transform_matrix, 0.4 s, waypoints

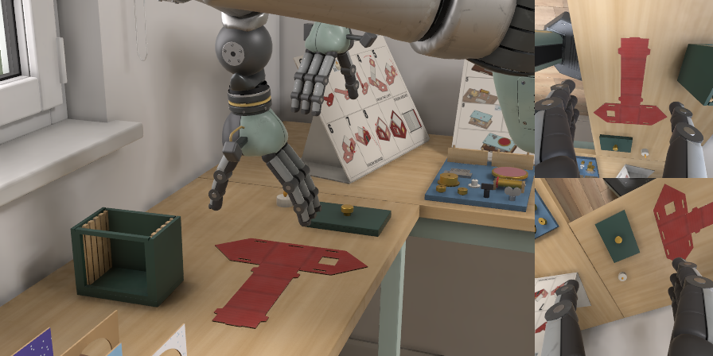R 554 -125 241, 0 0 -100, 0 100 0, 126, tips 0 -75 145, 23 74 147, 0 74 147, -23 74 147. L 434 211 159, -2 -11 -99, 96 29 -5, 126, tips 0 76 145, 23 -74 147, 0 -74 147, -23 -74 147. Base. Camera -248 1003 550, 61 -72 -32, -77 -64 -1
right matrix: -1.000 0.001 -0.002 0.554 0.001 1.000 -0.002 -0.125 0.002 -0.002 -1.000 0.241; gripper: 0.126; thumb: 0.000 -0.075 0.145; index: 0.023 0.074 0.147; middle: 0.000 0.074 0.147; ring: -0.023 0.074 0.147
left matrix: -0.295 0.955 -0.022 0.434 0.950 0.290 -0.114 0.211 -0.103 -0.055 -0.993 0.159; gripper: 0.126; thumb: 0.000 0.076 0.145; index: 0.023 -0.074 0.147; middle: 0.000 -0.074 0.147; ring: -0.023 -0.074 0.147
base: 0.000 0.000 0.000

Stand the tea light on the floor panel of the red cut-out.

right matrix: -1.000 0.001 -0.002 0.554 0.001 1.000 -0.001 -0.124 0.002 -0.001 -1.000 0.241
left matrix: -0.347 0.938 0.006 0.444 0.938 0.347 -0.003 0.232 -0.005 0.004 -1.000 0.163
